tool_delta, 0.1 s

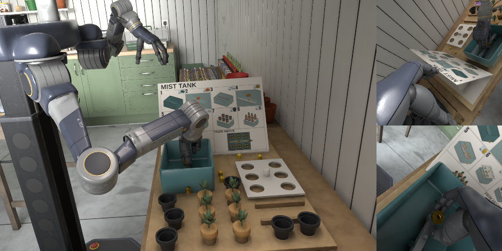R -35 493 911, 1 100 -1, -16 1 99, 33, tips 15 23 124, 24 71 125, 6 71 125, -10 41 65, -22 39 58. L -167 198 1229, 0 100 0, -92 0 40, 96, tips 15 12 123, 21 -106 124, 4 -106 125, -13 -107 122, -28 -104 102. Base. Camera 560, -2 37 93, 100 6 0

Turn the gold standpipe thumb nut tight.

R499501500500500454491t500504500i500496500m500495500r500500501l501500501 L500500500500500500500 B500500500
